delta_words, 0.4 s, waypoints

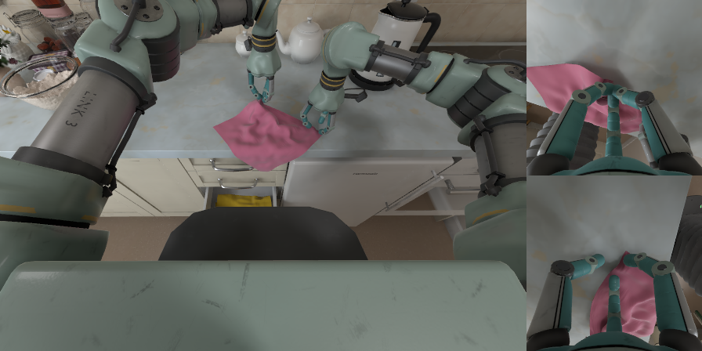R 174 458 448, 2 100 3, -59 3 -81, 33, tips 0 -25 146, 21 12 147, -22 12 147. L 1 413 528, 0 100 0, 51 0 86, 0, tips 0 3 147, 7 -3 147, -6 -5 146. Base. Head 0 60. Camera 1385, 0 87 50, 100 0 0

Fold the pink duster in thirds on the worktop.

R right 1 down 7 tipaway 0 open 1t500499500i500500500m500500500 L near 1 open 53t500467473i460522459m538524460 B500500500
